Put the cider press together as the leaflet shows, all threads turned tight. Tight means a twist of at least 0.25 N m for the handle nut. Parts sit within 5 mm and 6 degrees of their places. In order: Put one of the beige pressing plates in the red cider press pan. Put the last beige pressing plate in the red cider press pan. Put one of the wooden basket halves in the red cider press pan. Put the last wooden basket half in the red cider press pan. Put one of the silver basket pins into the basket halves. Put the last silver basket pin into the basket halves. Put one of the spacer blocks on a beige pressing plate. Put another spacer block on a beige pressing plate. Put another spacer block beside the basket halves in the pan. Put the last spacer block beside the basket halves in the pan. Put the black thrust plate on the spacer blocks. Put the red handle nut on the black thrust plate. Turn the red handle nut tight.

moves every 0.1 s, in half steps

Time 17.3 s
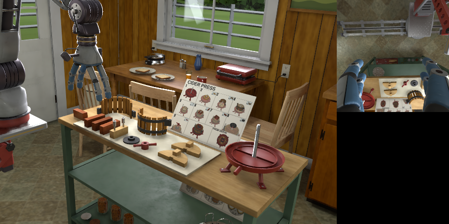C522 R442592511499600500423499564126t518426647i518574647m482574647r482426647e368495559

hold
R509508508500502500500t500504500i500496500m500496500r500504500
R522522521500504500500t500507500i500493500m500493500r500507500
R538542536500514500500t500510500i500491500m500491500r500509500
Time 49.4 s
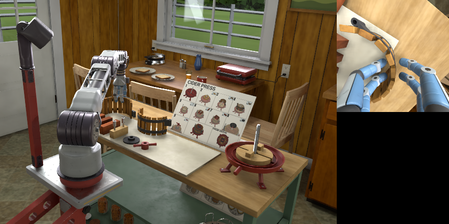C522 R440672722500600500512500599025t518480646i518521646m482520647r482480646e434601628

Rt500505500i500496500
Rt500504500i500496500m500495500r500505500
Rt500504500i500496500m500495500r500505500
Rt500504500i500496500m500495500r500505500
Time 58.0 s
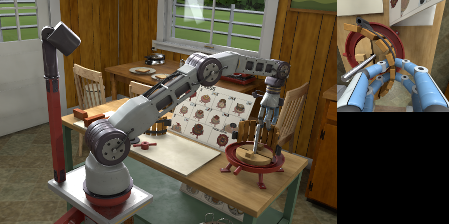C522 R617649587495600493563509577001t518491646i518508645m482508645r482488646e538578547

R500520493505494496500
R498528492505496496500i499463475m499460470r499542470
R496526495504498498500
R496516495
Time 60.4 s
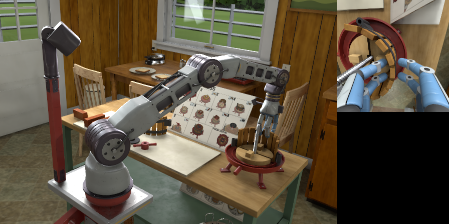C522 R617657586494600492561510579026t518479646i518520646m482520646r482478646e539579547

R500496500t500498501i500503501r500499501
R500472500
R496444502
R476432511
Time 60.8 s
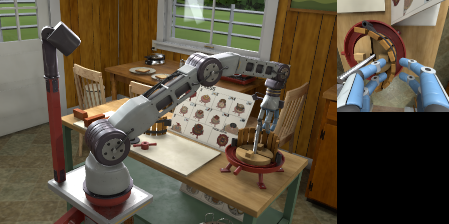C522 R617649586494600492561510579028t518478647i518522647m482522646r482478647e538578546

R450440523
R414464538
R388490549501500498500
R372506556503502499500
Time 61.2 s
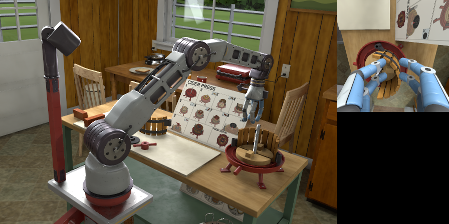C522 R602643594495600493561509579028t518478647i518522647m482522646r482478647e526565548

R372512556503502499500
R371514557503502499500
R371514557
R372512556503500499500
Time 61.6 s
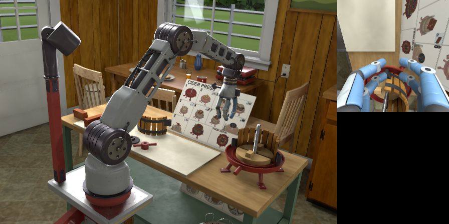C522 R572646607496600494562507578028t518478647i518522647m482522646r482478647e510553550

R372514556503500499500
R370512555503500499500
R371514557503502499500
R371514557503502499500
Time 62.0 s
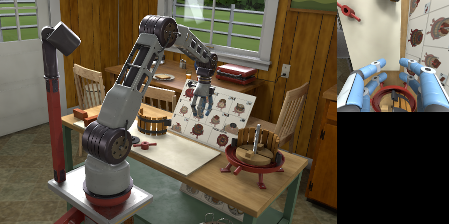C522 R545649619498600496563504578028t518478647i518522647m482522646r482478647e497547552

R371516557503502499500
R372514556503500499500
R372514556503500499500
R372514556503500499500
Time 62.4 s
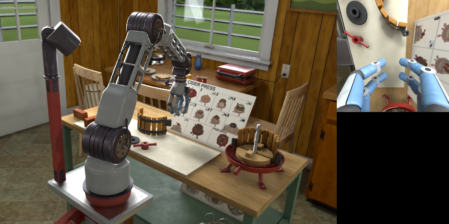C522 R519652631499600498563502578028t518478647i518522647m482522646r482478647e485545556

R371514557504502500500
R371514557
R375518558503500499500
R385526557
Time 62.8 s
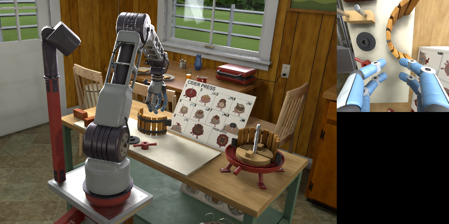C522 R493656643500600499563500577028t518478647i518522647m482522646r482478647e474546562

R401532555
R430532543
R460524529
R483514515
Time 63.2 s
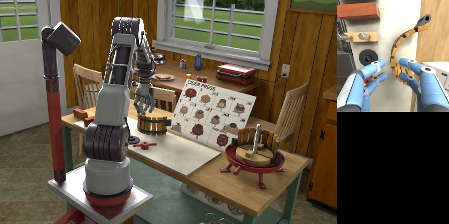C522 R480661651500600499563500577028t518478647i518522647m482522646r482478647e468551570

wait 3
R500500500
hold
hold
R501526498
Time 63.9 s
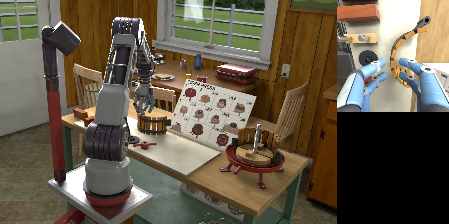C522 R480662652500600500563500577028t518478647i518522647m482522646r482478647e467552571

R503550499
R503554499
R500536500
R500520500
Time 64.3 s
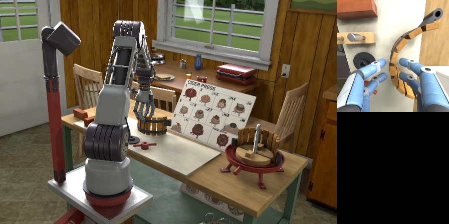C522 R480671652500600500563500577028t518478647i518522647m482522646r482478647e468555574

hold
hold
R500500500
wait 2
Rt500505500i500496500m500497501r500504500
Rt500506500i500495500m500496501r500506500
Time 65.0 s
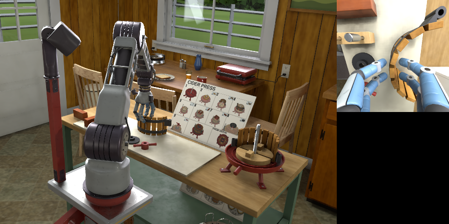C522 R480672652500600500563500577024t518481647i518520647m482521647r482480647e468555575

Rt500506500i500495500m500495500
Rt500506500i500495500m500494500r500506500
Rt500506500i500495500m500494500r500506500
Rt500506500i500495500m500494500r500506500
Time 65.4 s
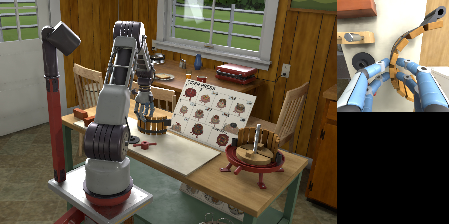C522 R480672652500600500563500577010t518488647i518514647m482514647r482487647e468555575

Rt500506500i500495500m500494500r500506500
Rt500501500i500495500m500498500r500506500
Rt500500499i500497500m500499499r500501499
Rt500514493i500483492m500480491r500518491
Rt500526486i500468480m500465479r500534479
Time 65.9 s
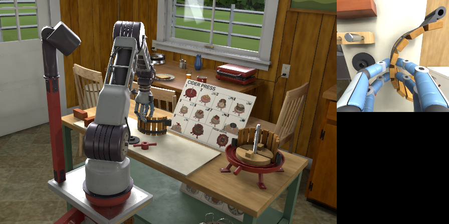C522 R480672652500600500563500577004t518490647i518511647m482512647r482490647e468555575

Rt500527485i500466478m500464477r500536477
Rt500523487i500470481m500467480r500532480
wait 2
R505474496
R512448489
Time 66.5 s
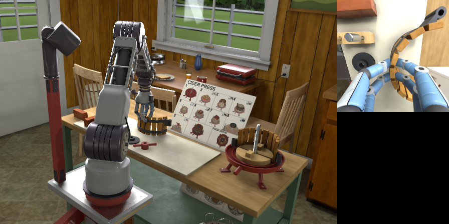C522 R480671651500600500563500577001t518493646i518510646m482511647r482491646e468555574

R541434465t500523487i500467480m500465479r500533479
R571440441501502498500t500526484i500464475m500461474r500536475
R594452420t500528482i500461471m500458470r500540471
R598464413501500498500t500529481i500459470m500457468r500541470
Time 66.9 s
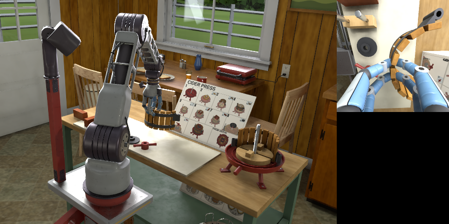C522 R493659641500600500564499577001t518493646i518510646m482511647r482492646e473546562

R601474408501500498500
R598474406i500459469
R597476403502500497500
R596474402
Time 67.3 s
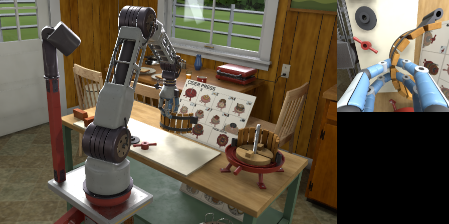C522 R513654621501600502564498577001t518493646i518510646m482511647r482492646e479539548

R595474399
R593474398502500497500
R590476396
R587476394
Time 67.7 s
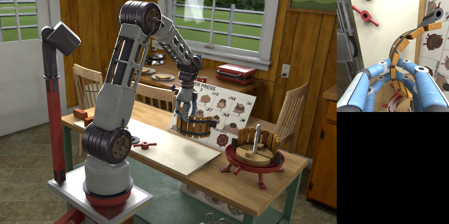C522 R530649602502600503564496577001t518493646i518510646m482511647r482492646e482534534

R585476393499500497500
R583474389500500496500
R581474388
R579476387502500497500
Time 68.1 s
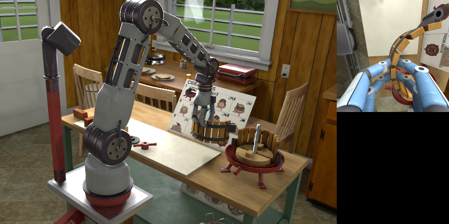C522 R548644577503600504564495577001t518493646i518510646m482511647r482492646e484532523

R583478389
R585482393
R597496415499500497500
R609512441
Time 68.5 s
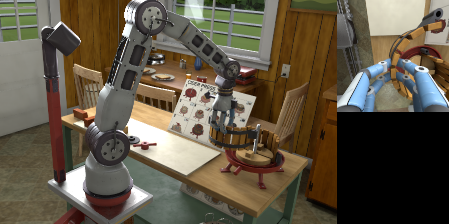C522 R566641555504600506564493577001t518493646i518510646m482511647r482492646e489532517

R614528473499500497500
R606536497
R582530510t501528482m500456467
R554520508
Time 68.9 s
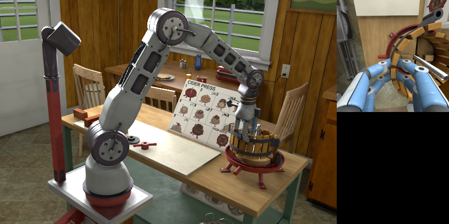C522 R585647552504600505564493577001t518493646i518510646m482511647r482492646e506539520

R526508504
R511504502
hold
R501498503501500498500
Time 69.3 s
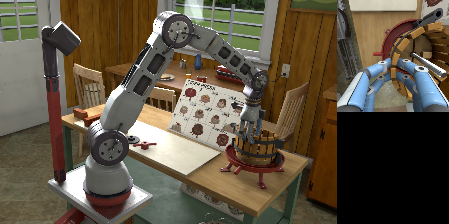C522 R590649553505600505564493577001t518493646i518510646m482511647r482492646e509541521

hold
hold
hold
R501510503499498502500
R500522507498498503500
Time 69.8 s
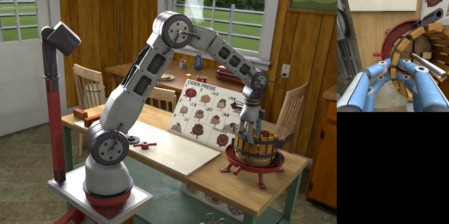C522 R590649553505600505563493577001t518493646i518510646m482511647r482492646e509541521

R502530508498500503500t500528483i500458468
R503524507499500502500
R504516505499500502500
R504508505
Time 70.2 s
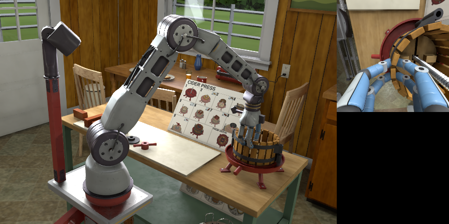C522 R590655554502600503563496577001t518493646i518510646m482511647r482492646e513544523

R502506501504500498500
R498506496506500494500
R496506495506500494500
R496506495505500496500
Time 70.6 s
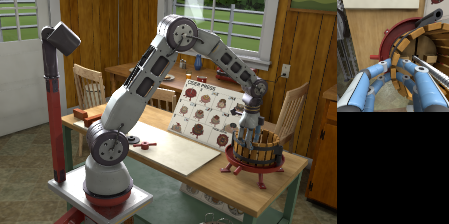C522 R590656554504600506563493577001t518493646i518510646m482511647r482492646e512543523

hold
R500500500
hold
hold
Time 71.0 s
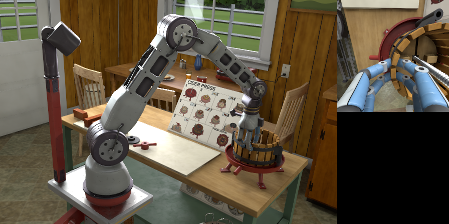C522 R590657554505600507563491577001t518493646i518510646m482511647r482491646e512543522

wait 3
R500500500
hold
hold
Rt500514493i500476487m500475487r500523488
Rt500499500i500499500m500499500r500501500
Ri500501500m500501500r500499500
hold
Rt500500499i500500499m500500499
Rr500500499
Rt500496500i500504500m500504500r500496500
Rt500490500i500508500m500508499r500491500
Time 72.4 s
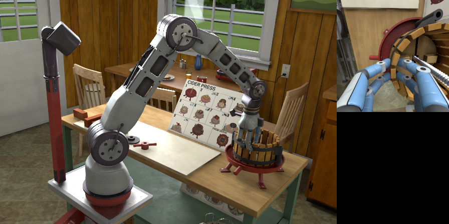C522 R590657554505600507563491577008t518489646i518513646m482515647r482488646e512543522

Rt500485500i500511500m500510499r500488500
Rt500491500i500507500m500506500r500492500
Rt500499500i500501500m500501500r500498500
R500478500t500500501i500501500m500501500r500498500
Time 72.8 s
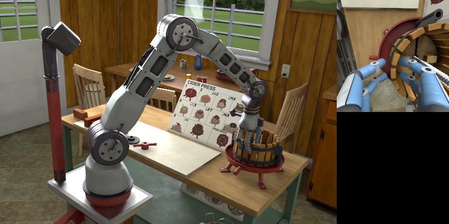C522 R590657554505600507563491577029t518478646i518522646m482523646r482478646e512543522

R497450501m500501500
R484434511
R462438526i500501500
R430458546
